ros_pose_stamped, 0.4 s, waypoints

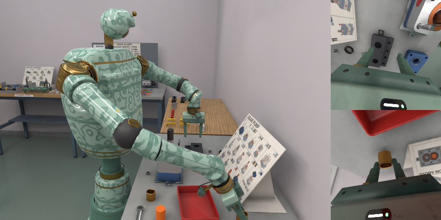R 651 -172 53, 51 18 -84, -32 95 0, 36. L 365 214 152, 0 1 -100, -95 -31 0, 66. Base. Camera 657 -895 621, -36 89 -28, 93 37 0
right_pose: {position: {x: 0.6512, y: -0.1722, z: 0.0531}, orientation: {x: -0.157, y: 0.947, z: 0.047, w: 0.278}}
right_gripper: {position: 0.0362}
left_pose: {position: {x: 0.3653, y: 0.2135, z: 0.1519}, orientation: {x: -0.808, y: 0.589, z: 0.004, w: 0.004}}
left_gripper: {position: 0.0660}
base: {forward: 0.0000, left: 0.0000, turn_left: 0.000}

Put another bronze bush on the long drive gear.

right_pose: {position: {x: 0.6054, y: -0.1410, z: 0.1201}, orientation: {x: -0.237, y: 0.930, z: 0.071, w: 0.274}}
right_gripper: {position: 0.0263}
left_pose: {position: {x: 0.3650, y: 0.2134, z: 0.1520}, orientation: {x: -0.808, y: 0.589, z: 0.004, w: 0.004}}
